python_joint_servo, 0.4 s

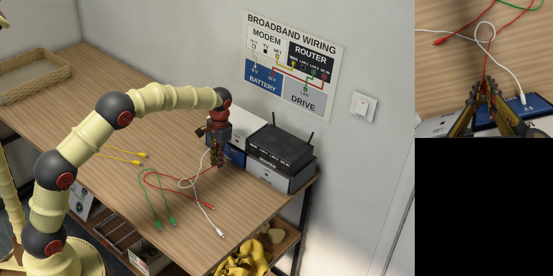R joints -13 20 31 63 0 66 8, 689 157 66, 0 -1 -100, -10 99 -1, 11. Torso joints 30. Camera 24 -1048 1277, 36 69 -62, 89 -45 0
arm.servo_j([-0.234, 0.358, 0.535, 1.099, -0.005, 1.150, 0.133])
arm.gripper.move(0.011)
torso.move(0.030)

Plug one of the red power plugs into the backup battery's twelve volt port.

arm.servo_j([-0.242, 0.458, 0.499, 1.009, 0.001, 1.165, -0.092])
arm.gripper.move(0.000)
